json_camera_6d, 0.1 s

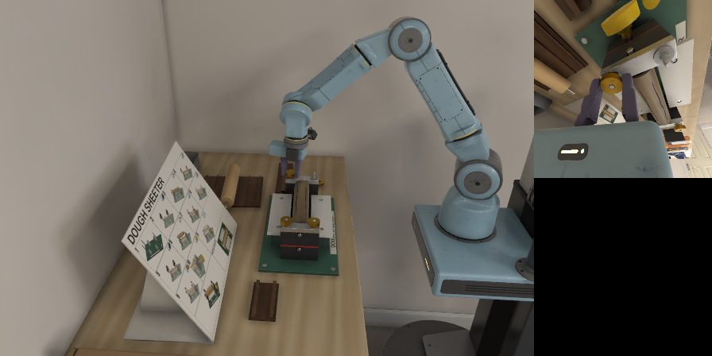R 82 -15 1338, 1 86 51, 93 17 -31, 29. Base. Camera 783, -1 -87 -50
{"arm": {"position": [0.082, -0.015, 1.338], "rotation": [0.356, -0.481, 0.801, 0.934, 0.172, -0.312], "gripper": 0.029}, "base": [0.000, 0.000, 0.000]}

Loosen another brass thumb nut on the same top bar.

{"arm": {"position": [0.082, -0.018, 1.345], "rotation": [-0.097, -0.506, 0.857, 0.995, -0.063, 0.076], "gripper": 0.019}, "base": [0.000, 0.000, 0.000]}
